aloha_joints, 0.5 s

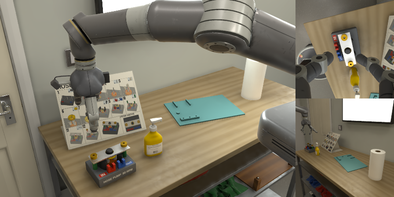R joints -86 63 -64 71 29 91 6, 456 549 1070, 1 1 -100, 99 -13 0, 45, tips 0 -35 176, 30 120 161, 0 33 178, -30 122 159. Torso joints 872. Base. Camera -308 716 1535, 80 -38 -46, -44 -90 -1
[-1.507, 1.108, -1.115, 1.244, 0.503, 1.588, 0.107, 0.29, 0.000, -0.035, 0.176, 0.030, 0.120, 0.161, 0.000, 0.033, 0.178, -0.030, 0.122, 0.159, 0.872, 0.000, 0.000, 0.000]

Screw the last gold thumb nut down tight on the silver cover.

[-1.511, 1.086, -1.114, 1.287, 0.495, 1.575, 0.085, 0.29, 0.000, -0.035, 0.176, 0.030, 0.124, 0.157, 0.000, 0.033, 0.179, -0.030, 0.126, 0.155, 0.872, 0.000, 0.000, 0.000]
